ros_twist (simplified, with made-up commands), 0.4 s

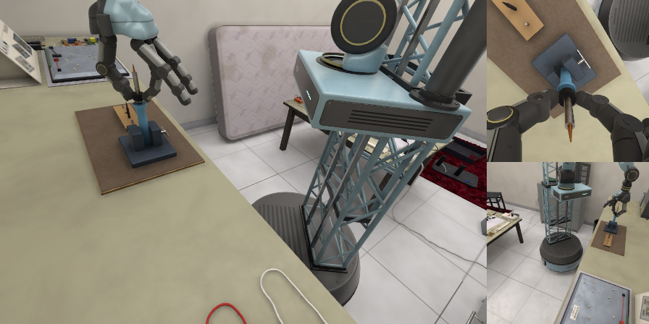R 558 182 984, -4 0 -100, -100 5 4, 18, tips 0 -23 176, 30 115 165, 0 19 178, -30 115 164. Camera 323 682 1209, -3 -79 -61, -99 -5 10

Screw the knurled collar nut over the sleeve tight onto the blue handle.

twist: {linear: {x: 0.001, y: 0.001, z: 0.001}, angular: {x: 0.00, y: 0.00, z: -1.89}}
gripper: {position: 0.003}
thumb: {thumb_x: 0.000, thumb_y: 0.000, thumb_z: 0.000}
index: {index_x: 0.000, index_y: -0.024, index_z: 0.015}
middle: {middle_x: 0.000, middle_y: 0.000, middle_z: 0.000}
ring: {ring_x: 0.000, ring_y: -0.023, ring_z: 0.013}
